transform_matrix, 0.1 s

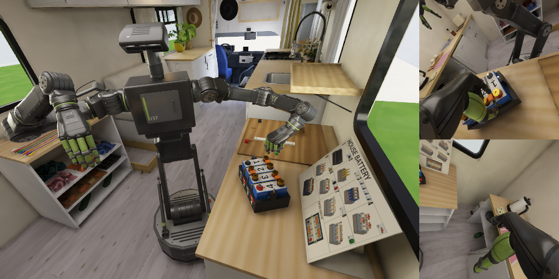R 378 -209 383, 1 -1 -100, 92 39 0, 96, tips 15 -12 123, 21 106 124, 4 106 125, -13 107 122, -28 104 102. L 277 474 169, 0 0 -100, 6 100 0, 20, tips 15 -22 124, 15 -71 125, 7 -43 74, -10 -40 66, -21 -39 59. Base. Camera 915 86 726, -82 12 -56, 19 98 -7
right matrix: -0.391 0.920 0.006 0.378 0.920 0.391 -0.010 -0.209 -0.011 0.001 -1.000 0.383; gripper: 0.096; thumb: 0.015 -0.012 0.123; index: 0.021 0.106 0.124; middle: 0.004 0.106 0.125; ring: -0.013 0.107 0.122; little: -0.028 0.104 0.102
left matrix: -0.998 0.059 -0.001 0.277 0.059 0.998 -0.004 0.474 0.001 -0.004 -1.000 0.169; gripper: 0.020; thumb: 0.015 -0.022 0.124; index: 0.015 -0.071 0.125; middle: 0.007 -0.043 0.074; ring: -0.010 -0.040 0.066; little: -0.021 -0.039 0.059
base: 0.000 0.000 0.000

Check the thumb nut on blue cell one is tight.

right matrix: -0.391 0.920 0.004 0.380 0.920 0.391 -0.009 -0.210 -0.010 0.000 -1.000 0.382
left matrix: -0.998 0.060 -0.003 0.279 0.060 0.998 -0.001 0.473 0.003 -0.001 -1.000 0.170; gripper: 0.021; thumb: 0.016 -0.022 0.124; index: 0.015 -0.072 0.125; middle: 0.006 -0.043 0.074; little: -0.021 -0.039 0.060
